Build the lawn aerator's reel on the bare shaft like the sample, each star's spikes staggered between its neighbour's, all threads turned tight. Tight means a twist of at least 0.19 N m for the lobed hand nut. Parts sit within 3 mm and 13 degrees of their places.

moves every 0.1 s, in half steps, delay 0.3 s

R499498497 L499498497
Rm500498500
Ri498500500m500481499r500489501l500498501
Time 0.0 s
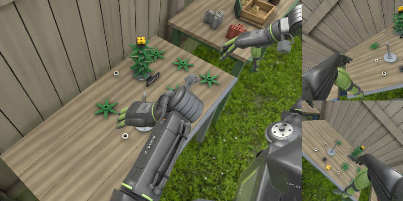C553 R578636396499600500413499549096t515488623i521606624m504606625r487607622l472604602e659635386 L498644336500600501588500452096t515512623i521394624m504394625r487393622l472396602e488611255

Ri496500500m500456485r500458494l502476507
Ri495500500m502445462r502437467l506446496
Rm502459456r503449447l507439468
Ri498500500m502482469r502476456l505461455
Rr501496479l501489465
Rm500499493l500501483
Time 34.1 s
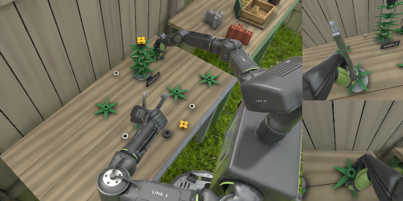C553 R514737520463591483460500591028t515516624i515574625m506544567r490540559l479539554e595674454 L497722397520591536587500451010t514470624i515434625m506455563r490457556l478459551e479664299

Rm500501498r500501499l500501499 Lt500505500i500496500
Lt500509500i500492500m500501505r500502504l500500503
Lt501508500m500501506l500501503
Rr499501499l500501499 Li501498500m500500506r500502507l501502506
Lm500500506r500500504l500501503
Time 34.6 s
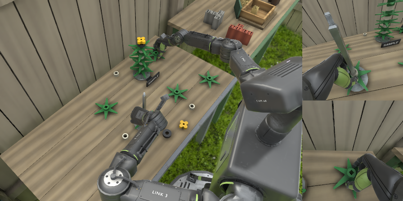C553 R514737520463591483460500591028t515516625i515574625m506544563r490541557l478541552e595674454 L497724397520591535587500451015t514473624i515430625m506455563r490457556l478459551e479665299

R501492498 L499492497i500502500m500500505r500500504l500500503
R501484498 L500484496m500501504r500500502l500500502
R501468498 L493478484r500500502
R500452496 L483474466r500500502e490476470
R508438484500496500500 L469470446l501500501e485472444
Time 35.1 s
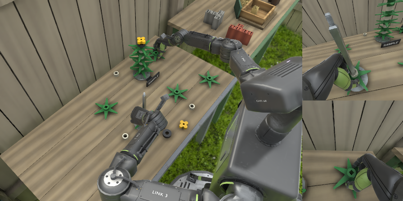C553 R514737520463591483459501591028t515516625i515574625m506545563r490542556l478542551e595674454 L497723397520591535587500451025t515481624i515426625m506456573r490459563l478460557e479664299

R517428464500492500500 L458468430r500501501e486474426
R526422446500488500500 L449466422r500501501e489472414
R533422431500482500500 L443464421l500501501e493468411
R536424426500480500500 L442462423
R537420424499480502500 L441458424
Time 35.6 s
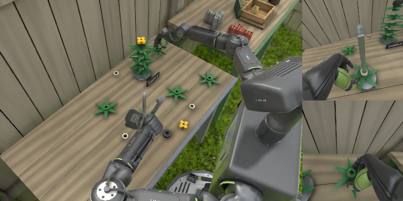C553 R516723515464591482456500590028t515516625i515574625m506545563r490542556l478542551e607666455 L489716385520591536587500451024t515481624i515426625m506457574r490459566l479460559e475657282

R538422422497480501500 L440460421e515470411
R537422424498480499500 L440462421e520468414
R535422423500478500500 L440462421498500499500
R534420425499478502500 L440460421
R534422425497480501500 L442462423
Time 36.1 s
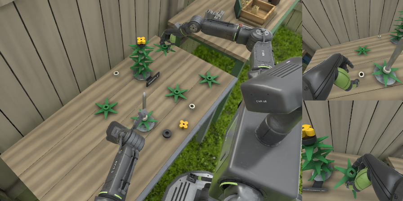C553 R526703495467591476441500581028t515516625i515574625m506545563r490542556l478542551e626657452 L473706364520591536587500451024t515481624i515426625m507457574r490460566l479461560e478650257

R533420422498478499500 L440462421
R525424417500476500500 L442460423e530488446
R515430411499476502500 L443462424e530490450
R500438407497476501500e503504499 L448466431
R484448404498474499500 L457474444
